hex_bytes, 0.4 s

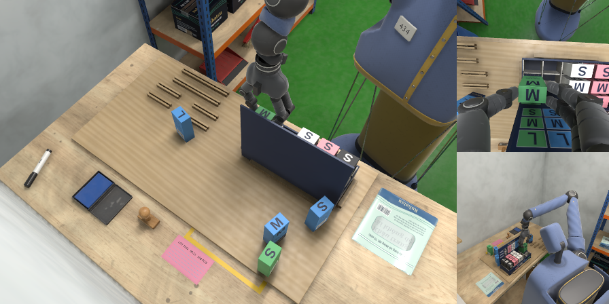R 61 831 615, 0 100 -1, 79 -1 -61, 49, tips 0 -37 176, 15 34 178, -15 35 178. Base. Camera 1916, -4 86 51, 100 5 0

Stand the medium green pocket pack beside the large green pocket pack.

8047F6A08800800800C62800800800800800800800800800800800800
